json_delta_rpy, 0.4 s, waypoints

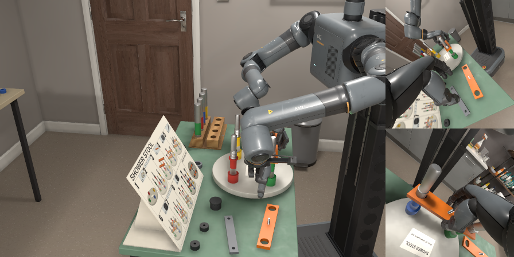R 323 42 148, -2 2 -100, -95 31 2, 41, tips 17 19 123, 26 76 125, 6 76 124, -14 43 57. L 480 401 233, 0 0 -100, 32 95 0, 56, tips 16 -11 124, 27 -83 125, 6 -83 125, -13 -40 66. Base. Camera 800 1314 916, -12 -88 -46, -99 15 -3

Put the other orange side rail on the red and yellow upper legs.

{"right": {"position": {"x": 0.4, "y": -2.6, "z": 52.5}, "rotation": {"roll": 0.1, "pitch": 0.1, "yaw": -0.8}, "grip": 0.53, "thumb": {"thumb_x": 0.0, "thumb_y": -6.3, "thumb_z": 0.0}, "index": {"index_x": 0.2, "index_y": 4.2, "index_z": 0.0}, "middle": {"middle_x": 0.0, "middle_y": 4.0, "middle_z": 0.0}, "ring": {"ring_x": 0.1, "ring_y": -1.7, "ring_z": 7.1}}, "left": {"position": {"x": -12.8, "y": -14.5, "z": -10.0}, "rotation": {"roll": 0.0, "pitch": 0.0, "yaw": -9.6}, "grip": 0.59, "thumb": {"thumb_x": 0.1, "thumb_y": 0.6, "thumb_z": 0.0}, "index": {"index_x": 0.1, "index_y": -0.4, "index_z": 0.0}, "middle": {"middle_x": 0.0, "middle_y": -0.3, "middle_z": 0.0}, "ring": {"ring_x": -0.1, "ring_y": 0.2, "ring_z": 0.0}}}
